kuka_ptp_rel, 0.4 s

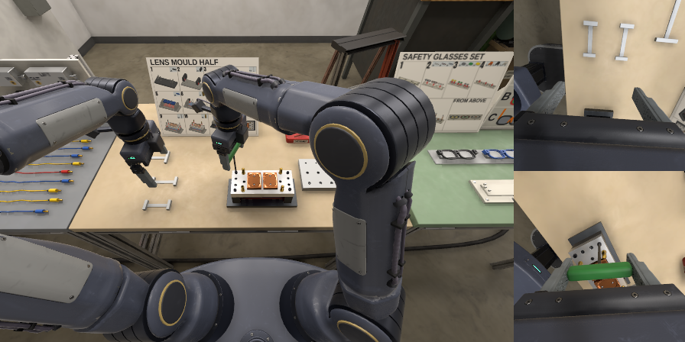R joints -53 43 -19 79 -3 72 150, 434 70 181, 0 0 -100, 93 -37 0, 83. L joints 2 6 2 105 -22 70 -82, 387 279 188, 0 0 -100, 100 0 0, 106. Torso joints 513. Base. Head 0 55. Camera 44 1 655, 57 0 -82, 0 -100 0

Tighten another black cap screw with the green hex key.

R: PTP_REL {A1 -0.14, A2 -0.24, A3 0.08, A4 -0.56, A5 -0.23, A6 0.85, A7 -0.30}
R: GRIP(69.6)
L: PTP_REL {A1 0.00, A2 -0.05, A3 0.00, A4 0.04, A5 0.00, A6 -0.01, A7 0.00}
